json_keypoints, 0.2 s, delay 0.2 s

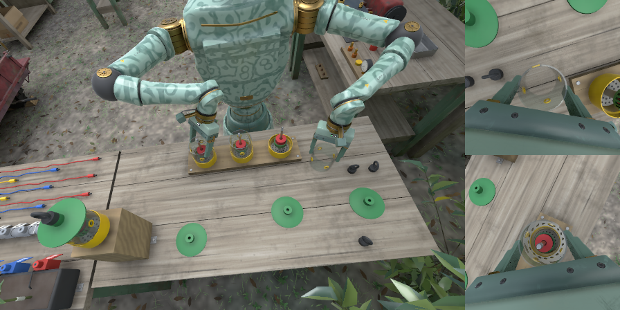R 433 -201 941, 28 -37 -88, -80 -60 0, 82. L 502 246 885, 22 -13 -97, -50 -87 0, 83. Base. Camera 870 -33 1581, -51 -7 -86, 8 99 -12
{"right": {"points": [399.1, -156.3, 1046.8, 473.8, -170.3, 940.8, 392.2, -232.0, 940.8]}, "left": {"points": [475.4, 261.9, 1000.7, 476.3, 201.8, 884.9, 527.3, 290.7, 884.5]}, "base": [0.0, 0.0, 0.000]}

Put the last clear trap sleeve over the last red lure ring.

{"right": {"points": [399.3, -156.1, 1047.0, 473.1, -170.7, 940.9, 393.2, -231.2, 940.9]}, "left": {"points": [475.2, 262.2, 1040.4, 476.9, 203.2, 924.6, 526.6, 289.8, 924.3]}, "base": [0.2, 0.0, 0.000]}
